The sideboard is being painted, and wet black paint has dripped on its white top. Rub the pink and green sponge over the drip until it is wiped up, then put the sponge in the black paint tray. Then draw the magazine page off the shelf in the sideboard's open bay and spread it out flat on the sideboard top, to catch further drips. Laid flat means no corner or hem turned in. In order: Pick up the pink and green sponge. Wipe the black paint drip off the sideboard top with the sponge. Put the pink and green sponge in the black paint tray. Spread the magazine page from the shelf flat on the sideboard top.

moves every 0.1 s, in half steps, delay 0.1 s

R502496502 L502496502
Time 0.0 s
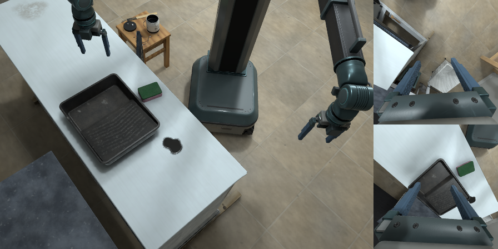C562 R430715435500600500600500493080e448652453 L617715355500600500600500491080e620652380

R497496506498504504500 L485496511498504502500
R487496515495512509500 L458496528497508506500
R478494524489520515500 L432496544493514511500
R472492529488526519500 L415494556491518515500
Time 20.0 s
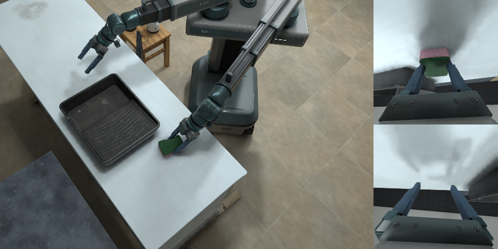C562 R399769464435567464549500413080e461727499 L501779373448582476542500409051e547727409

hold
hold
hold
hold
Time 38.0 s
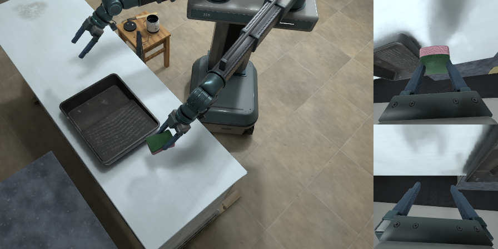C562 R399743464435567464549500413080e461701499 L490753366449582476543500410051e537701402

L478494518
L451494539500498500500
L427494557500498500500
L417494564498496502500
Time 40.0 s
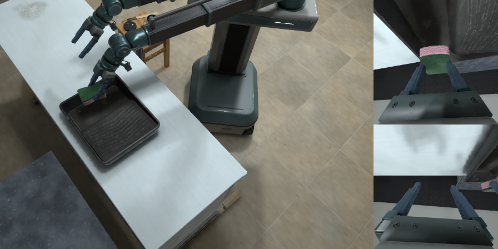C562 R399743464435567464549500413080e462701499 L420752417448580470550500413051e475701448

hold
hold
R502500502 L502500502
R502510502e498514500 L502510502e498514500
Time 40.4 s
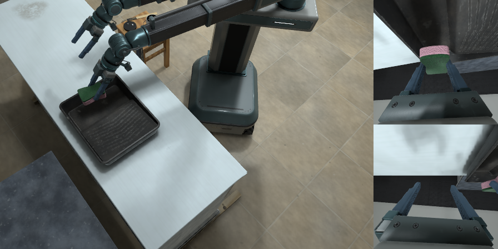C562 R399743464435567464549500413080e462701499 L420752417448580470550500413051e475701448

R502526500e498530500 L502526502e498530500
R500542500e496540498 L502542502e496540498
R502554500e492546497 L502554500e492546497
R502554502e494546497 L502554500e491546495
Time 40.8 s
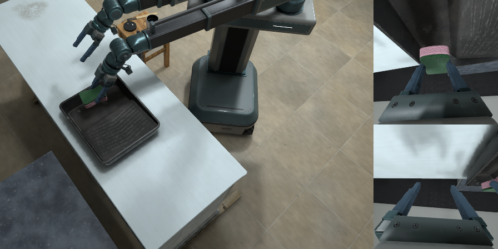C562 R399750464435567464549500413080e461707499 L420759417449580470550500413051e475707448

R502552502e496546498 L502552500e494546497
R502548502e498546500 L502548502e498546500
R502546502e498546500 L502548502e498546500
R502544502e500546500 L502546502e498546500
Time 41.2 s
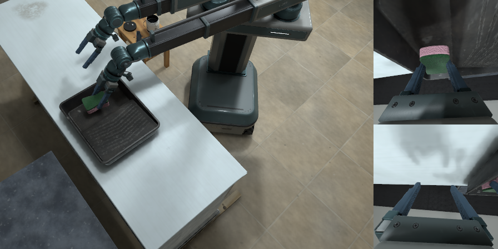C562 R399761464436568464549500413080e461717499 L420769417449581471550500413051e474717447

R502536502e502546502 L502538502e502546504
R502522502e502530502 L502522502e502530504
hold
hold
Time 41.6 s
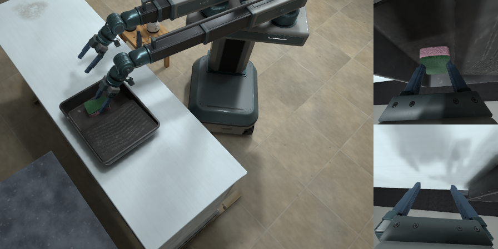C562 R399768464435567464549500413080e462726499 L420776417448580470550500413051e475726448

hold
hold
L500496500500500500523
R502494502 L500494500500500502500
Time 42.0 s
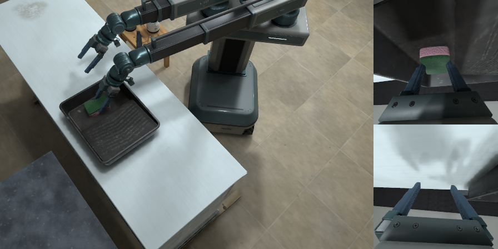C562 R399768464435567464549500413080e462726499 L420776417448580470550500413051e475726448

L498480498495500510500
R502492500 L494466497490500519500
R504482496497500506500 L490450495484500528500
R505468491491500515500 L487438493481500532500
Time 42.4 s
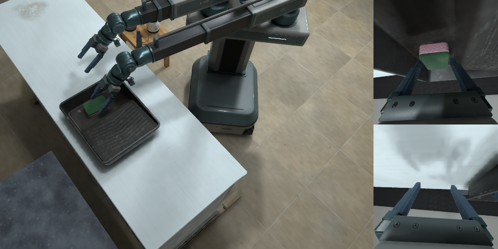C562 R399767464435566463549500413080e462726499 L419772416441574466550500413074e477726449

R511454487488500521500 L487428493479500536500
R518444478486498525500 L493424491479500536500
R531440465488496527500 L516428476481498532500
R542440454490496527500 L544436456484496528500
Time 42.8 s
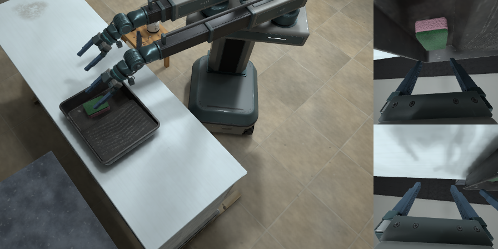C562 R401759460426552458550500413080e468726500 L417758414426552457550500413074e484726453

R553446445492494525500 L569456438490496519500
R561456442498494522500 L584478430495494509500
R567468442504492518500 L594492427498494502500
R569478442507492515500 L596496429500494500500
